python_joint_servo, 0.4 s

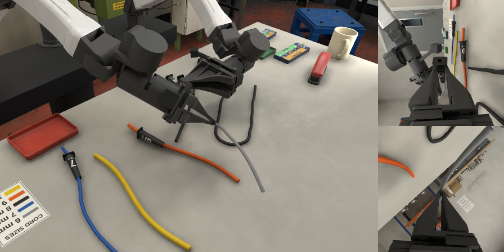R joints 13 43 79 -8 80 50, 672 -92 104, 84 38 -40, 6 67 74, 4. L joints 14 62 61 -4 10 63, 538 0 97, -10 -99 -8, -4 9 -100, 15. Camera 914 -521 497, -43 63 -64, 79 61 6
right.servo_j([0.231, 0.750, 1.374, -0.134, 1.394, 0.867])
right.gripper.move(0.004)
left.servo_j([0.245, 1.090, 1.071, -0.076, 0.168, 1.108])
left.gripper.move(0.015)

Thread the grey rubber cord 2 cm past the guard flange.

right.servo_j([0.232, 0.741, 1.381, -0.134, 1.395, 0.867])
right.gripper.move(0.000)
left.gripper.move(0.004)
